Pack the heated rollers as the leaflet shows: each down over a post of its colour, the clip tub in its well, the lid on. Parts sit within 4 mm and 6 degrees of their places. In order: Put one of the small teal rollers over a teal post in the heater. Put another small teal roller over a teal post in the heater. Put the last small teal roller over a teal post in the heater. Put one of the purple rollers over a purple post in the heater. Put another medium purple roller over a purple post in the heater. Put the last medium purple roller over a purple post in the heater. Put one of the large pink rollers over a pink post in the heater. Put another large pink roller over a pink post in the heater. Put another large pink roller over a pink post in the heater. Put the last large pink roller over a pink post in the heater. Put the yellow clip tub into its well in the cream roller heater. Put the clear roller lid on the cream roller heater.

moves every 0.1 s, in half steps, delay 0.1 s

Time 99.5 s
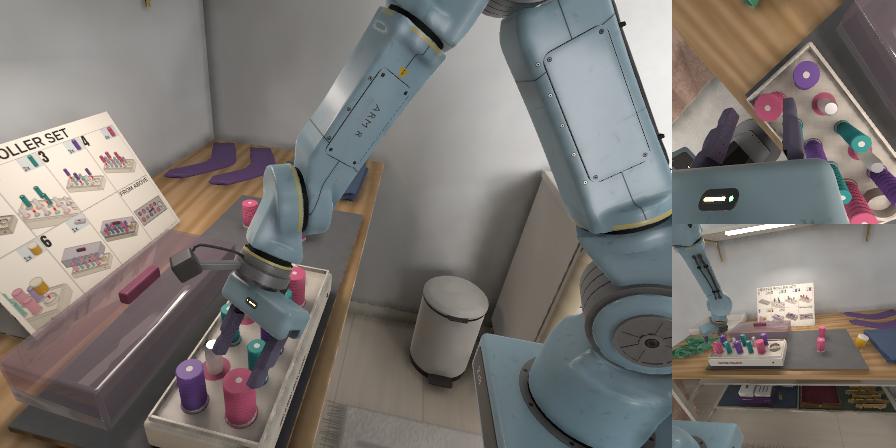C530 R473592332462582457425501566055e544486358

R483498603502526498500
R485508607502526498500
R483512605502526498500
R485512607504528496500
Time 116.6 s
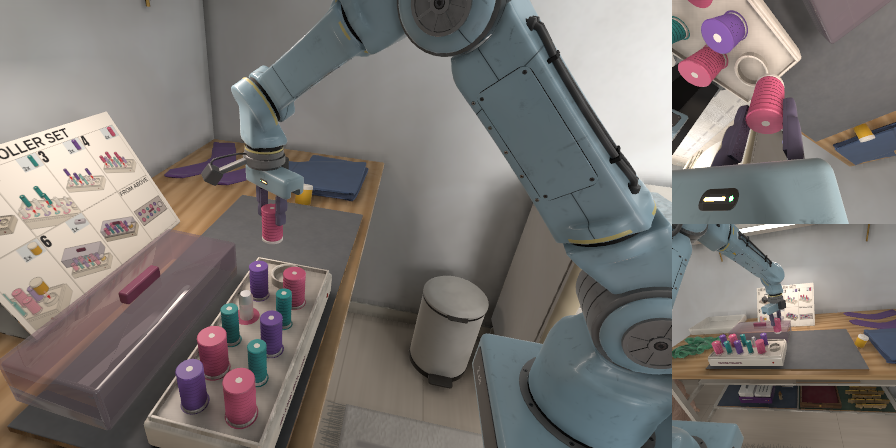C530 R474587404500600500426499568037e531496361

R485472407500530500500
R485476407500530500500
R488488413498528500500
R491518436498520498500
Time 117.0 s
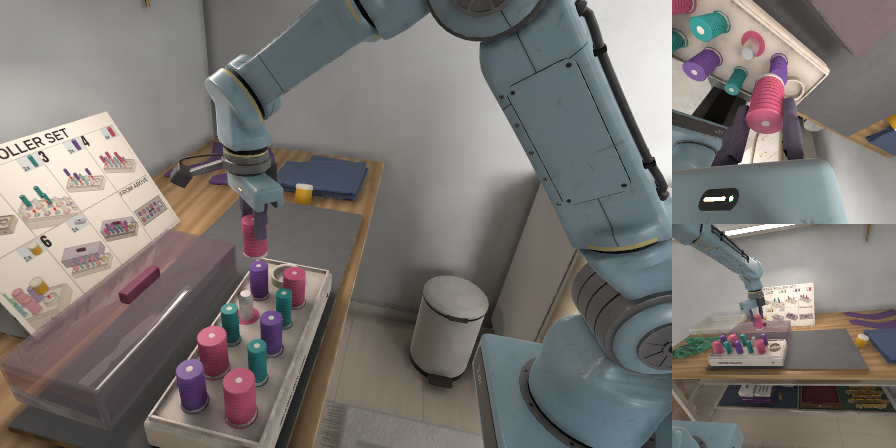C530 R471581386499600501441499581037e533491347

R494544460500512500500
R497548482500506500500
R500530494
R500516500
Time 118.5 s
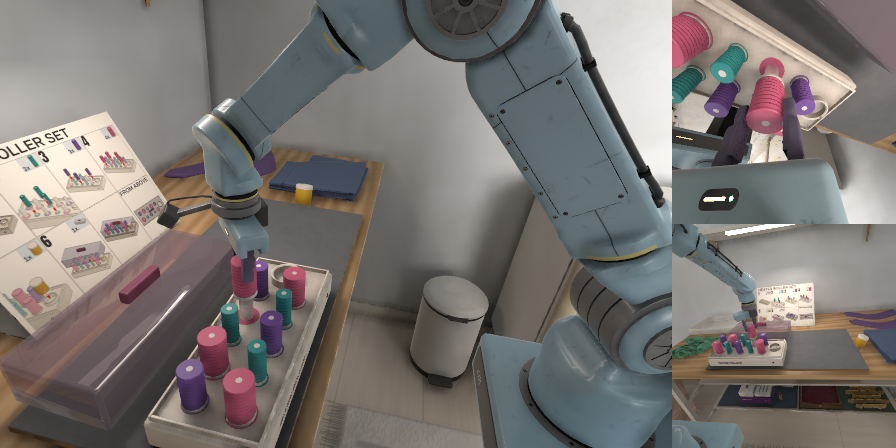C530 R469594375499600502451498587037e528495341

R500540500
R500542500
R500538500
R500528500
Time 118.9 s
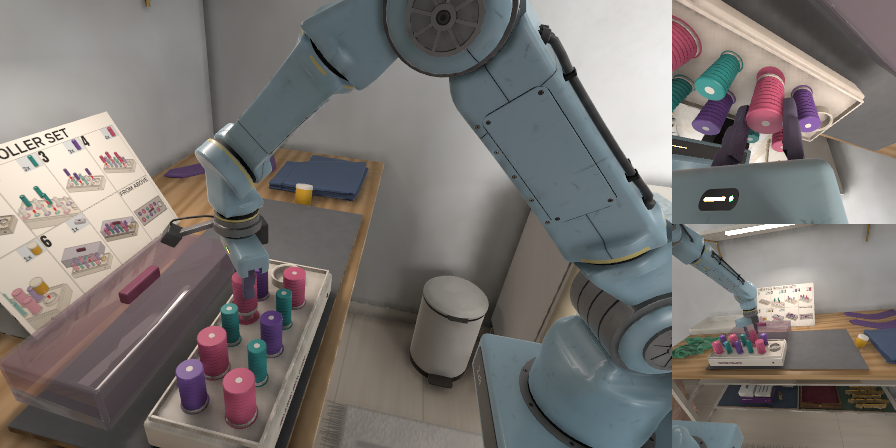C530 R469601375499600502451498587037e525498342

R500518500
R500508500
hold
hold
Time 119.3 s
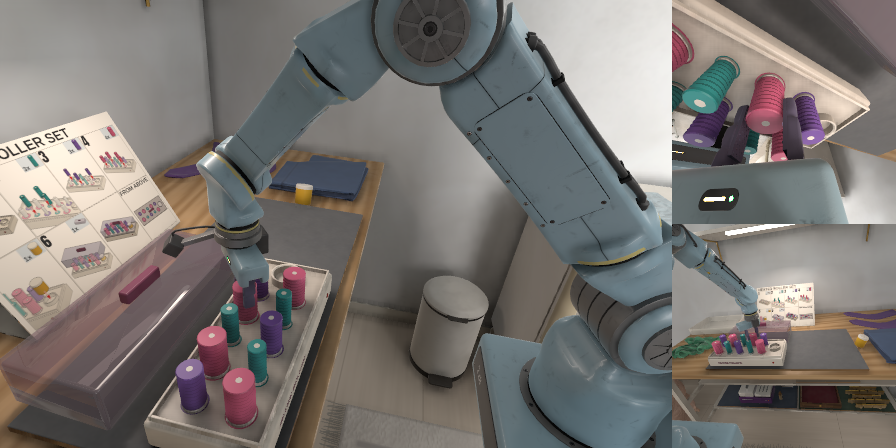C530 R469605375499600501451498587037e523500342

R500502500500500500518
hold
hold
hold
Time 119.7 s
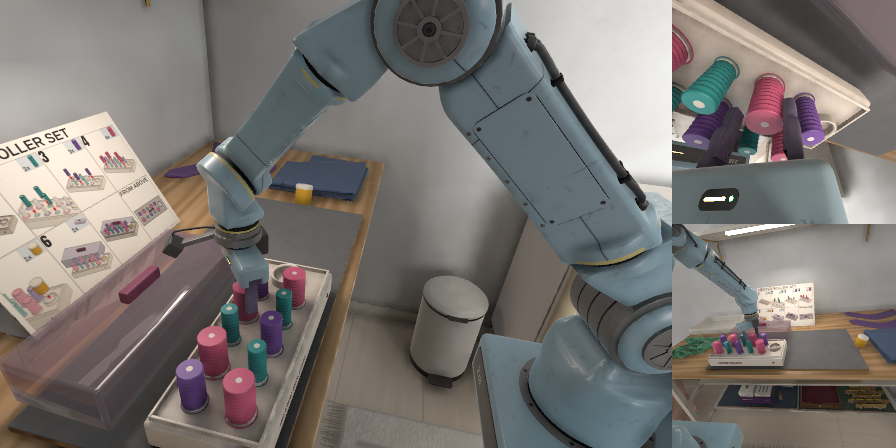C530 R469606375499600501451498587049e523500343

hold
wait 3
R498476504
R499452510
R501442524498504502500
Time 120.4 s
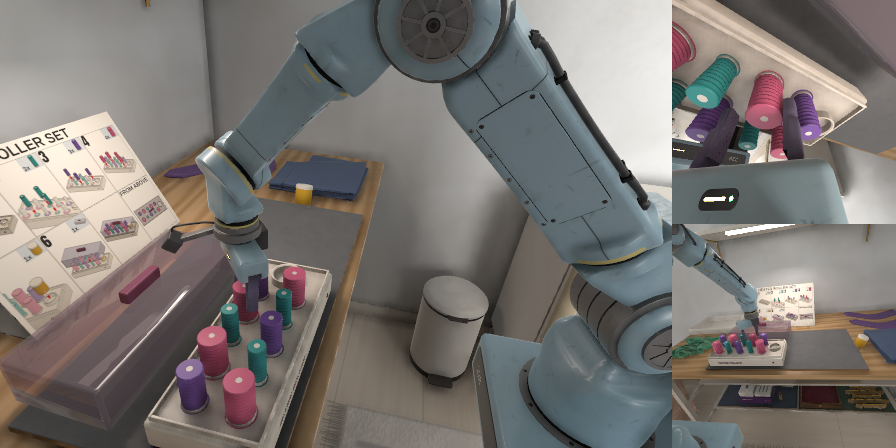C530 R469602376499600502451498587055e524499342

R504446542494510506500
R511470570491516510500
R514496589491520512500
R513512599491522514500
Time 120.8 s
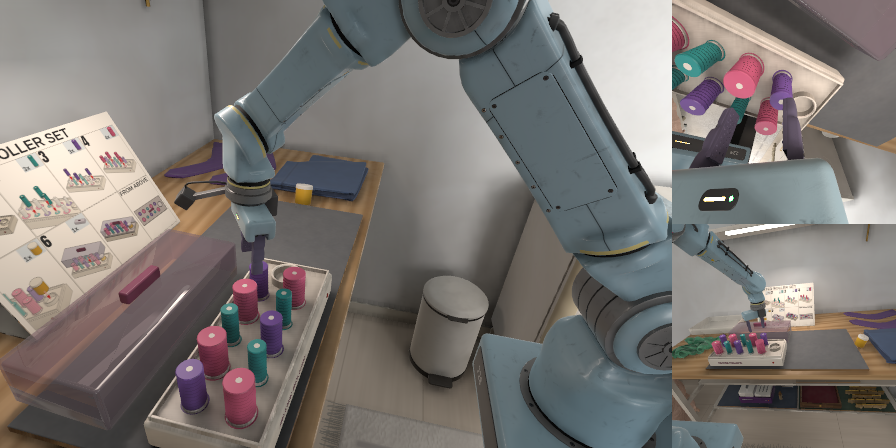C530 R471593387493600497459500591055e529495348

R513514601489522517500
R517512601489522519500e516512583
R515512599491522518500e518514579
R515512601493524516500e518518577
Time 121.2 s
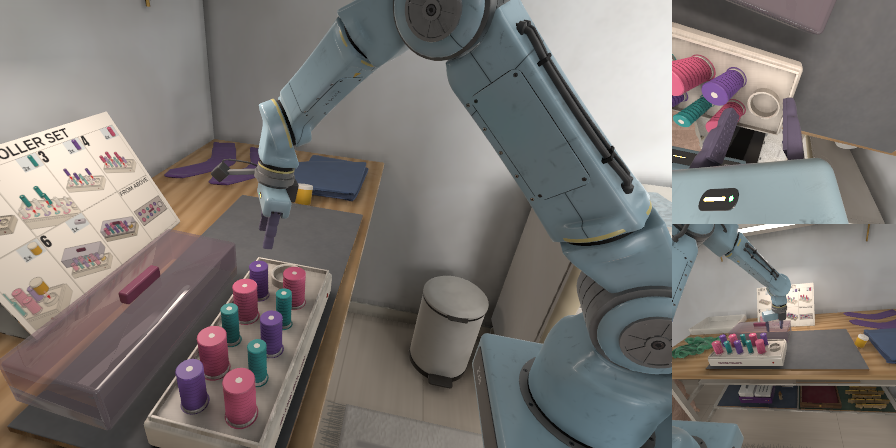C530 R474596409480598491475503597055e531497364

R513512599493524516500
R513510601495524518500
R515510599495522518500
R515512599495522518500
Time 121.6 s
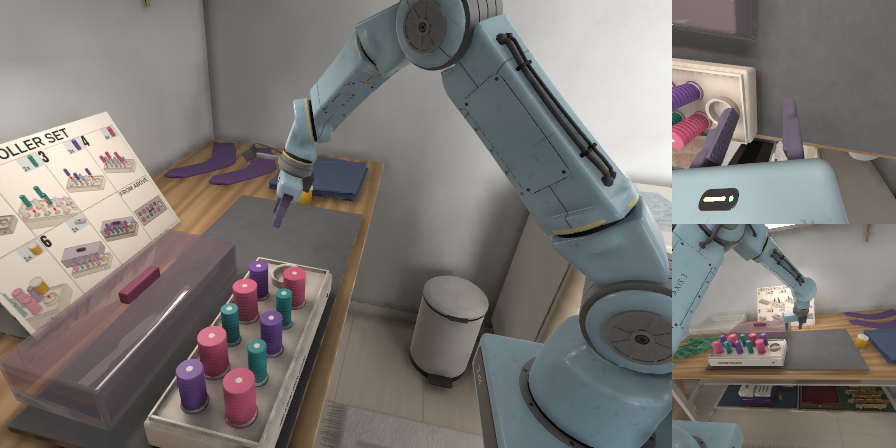C530 R477599432466594492492506599055e534502381

R515512603497524520500
R513512601497524520500
R515510603497524518500
R515510603499524518500
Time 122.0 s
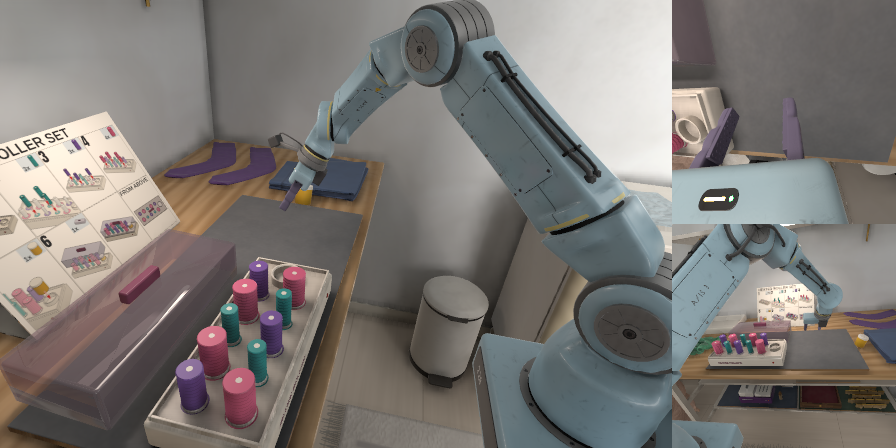C530 R480601454452588496509509599055e539510396

R513510601501524520500
R515510603501524520500
R515510605501524520500
R515510603501524520500
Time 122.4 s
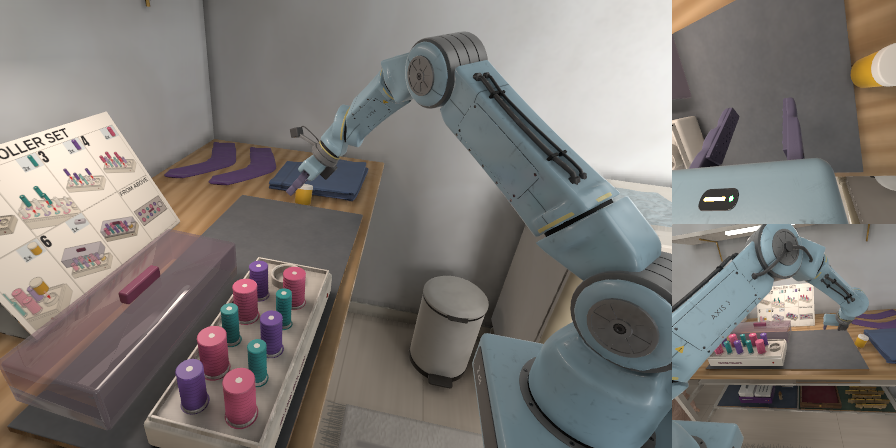C530 R484604477440580506525512596055e544520408

R515510603503524520500
R515510603503524518500
R515510603505524518500
R513512595505524518500
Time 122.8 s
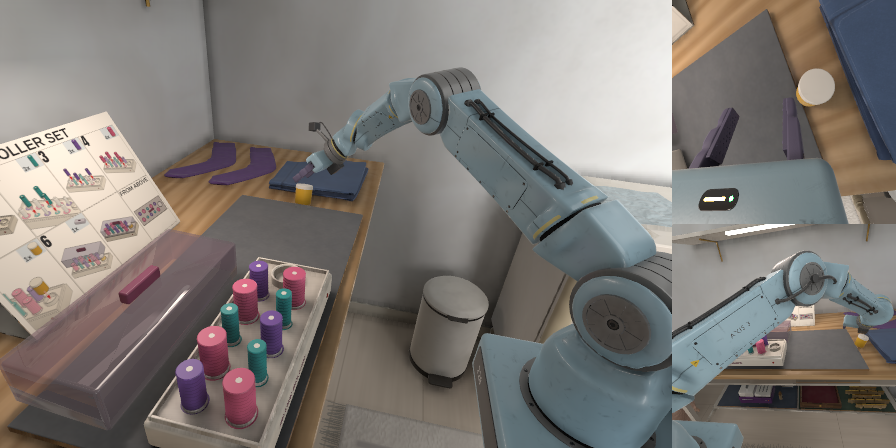C530 R487606500432571518540515590055e549534420

R510514582505520516500
R504520548504512508500
R501526520502506504500
R496514502
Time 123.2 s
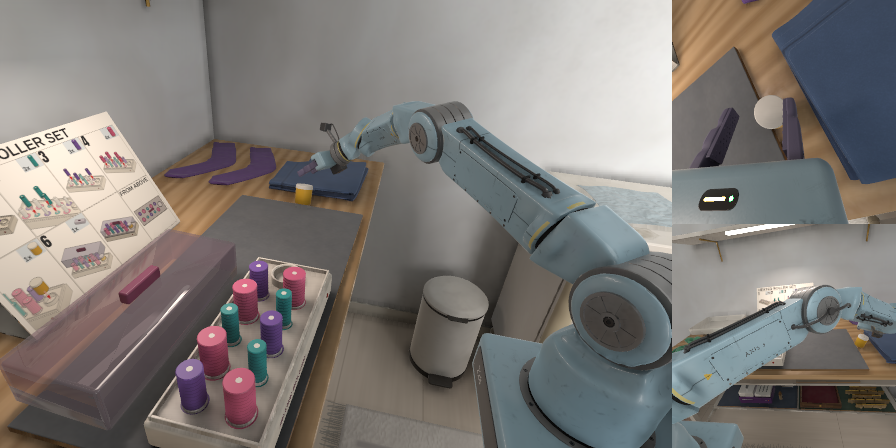C530 R490610514429564529550517585055e552549427

hold
hold
hold
hold
R500508498500508500512
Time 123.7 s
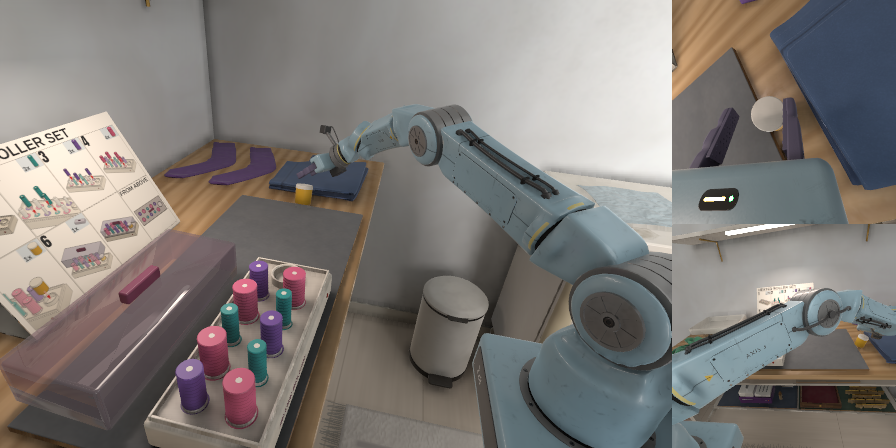C530 R489611514428563529550517585055e552550427

R502516494500516500500
R504522492500520500500
R506526492500520500500
R502534492500514500500
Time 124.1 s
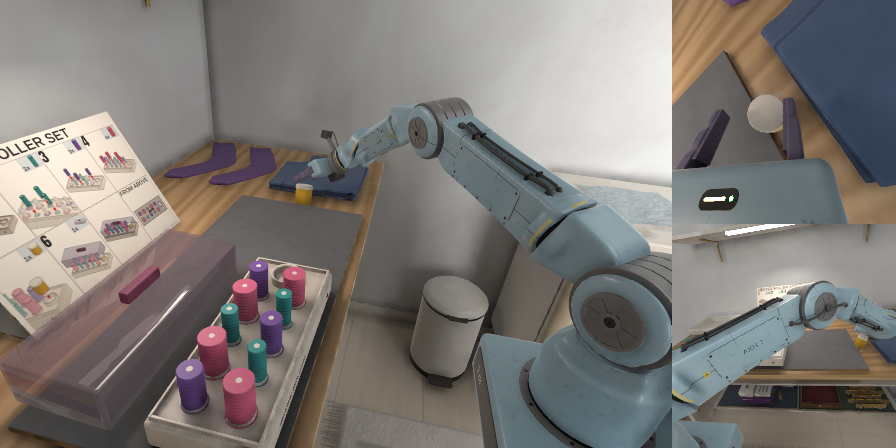C530 R490615513432563538560517578067e551547426

R498536492500506500500
R496530492
R496520494
R496512496
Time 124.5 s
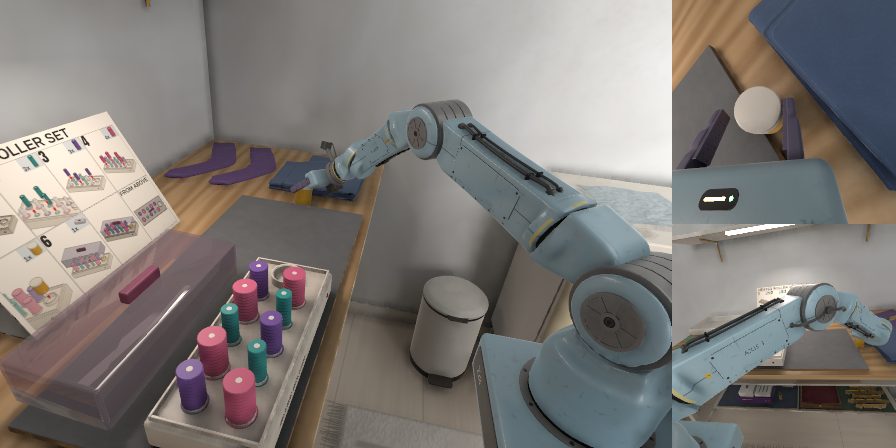C530 R490621512434563541563518575067e551547426

hold
hold
hold
hold
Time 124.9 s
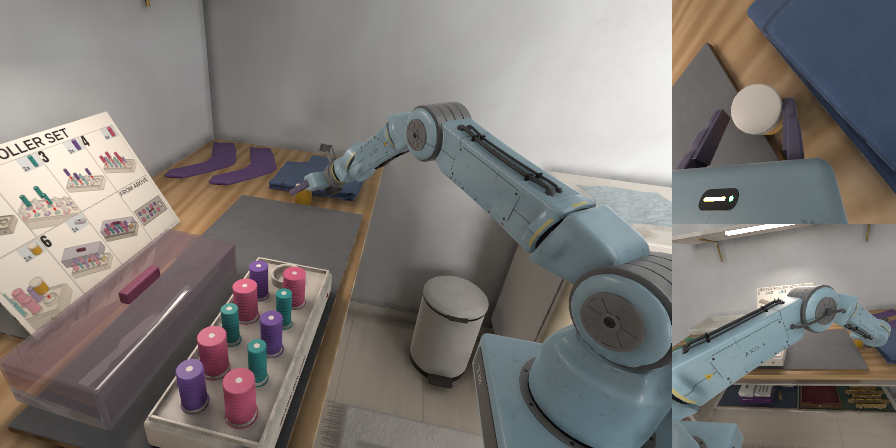C530 R489623511434563541563517575067e551548426

hold
R500500500500502500479
hold
hold
hold
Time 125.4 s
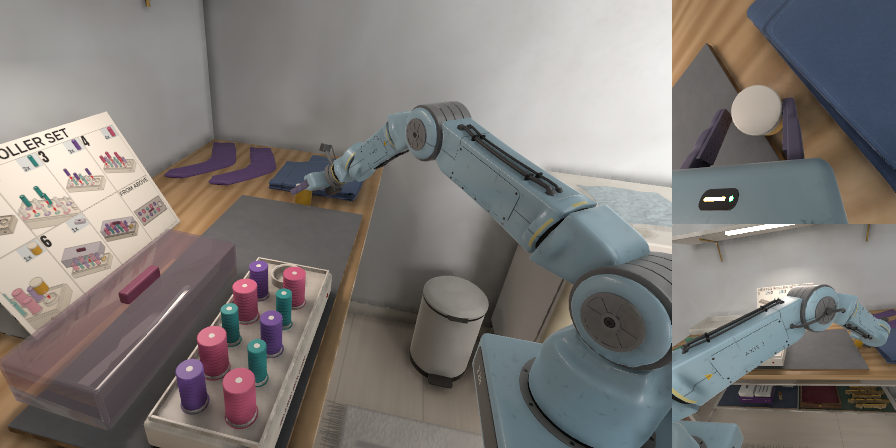C530 R489623511434563541564517575058e551548426

hold
hold
R502500500500500500497
hold
R500500500
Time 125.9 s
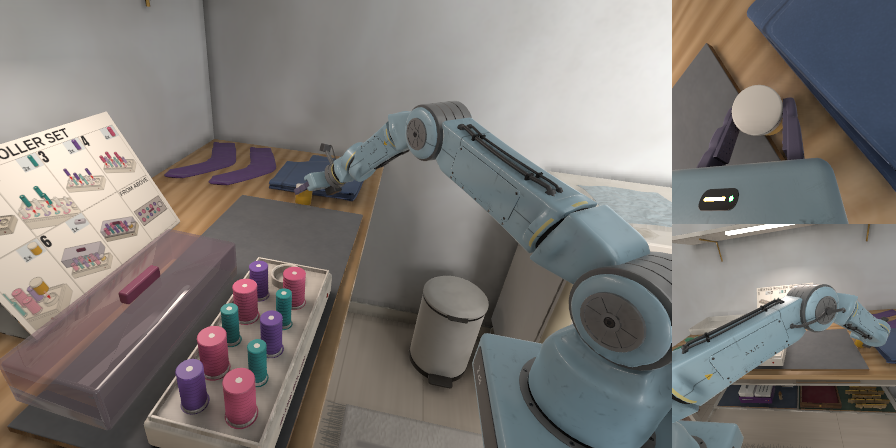C530 R489623511434563541564517575048e551548426

hold
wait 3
R502478492502494500500
R501460478502488500500
R496462452502478500500
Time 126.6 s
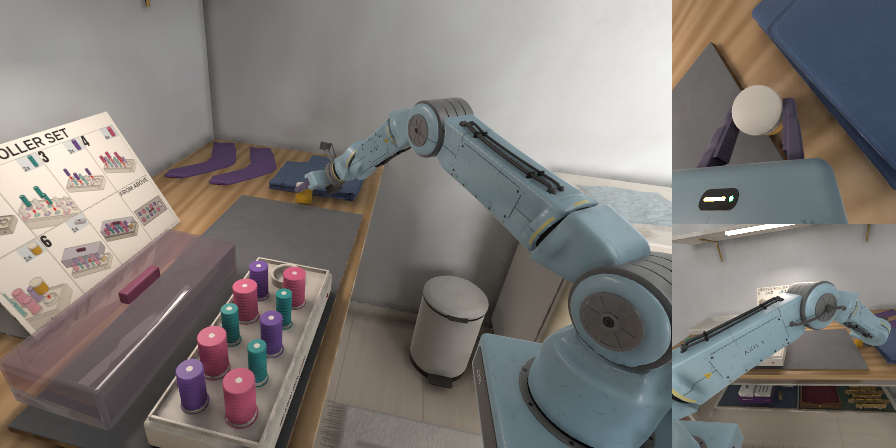C530 R489621510434563540563517576048e551546425

R490478426504468498500
R490484416504462500500e530450493
R490482416504462500500e528458495
R490484416504462500500
